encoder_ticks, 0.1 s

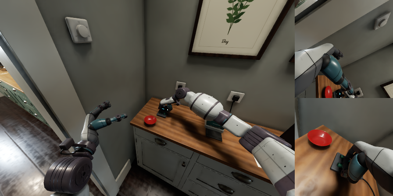R joints 63 52 -38 85 77 -63 -27, 781 -378 29, 1 -1 -100, 75 67 0, 0, tips 24 50 131, 28 65 134, 9 54 88. L joints 21 0 -12 143 15 -51 85, 583 10 311, 49 -87 8, -87 -49 4, 119, tips 21 13 152, 30 -130 154, 6 -130 154. Torso joints 490. Camera 192 -27 607, 80 -26 -54, -31 -95 0
2763,2644,1620,3020,2925,1331,1745,0,24,50,131,28,65,134,9,54,88,2283,2043,1913,3677,2220,1467,3011,119,21,13,152,30,-130,154,6,-130,154,490

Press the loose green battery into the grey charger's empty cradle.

2761,2643,1620,3017,2926,1332,1742,0,25,48,133,27,65,134,9,54,90,2287,2041,1913,3676,2218,1465,3011,119,21,13,152,30,-130,154,6,-130,154,490
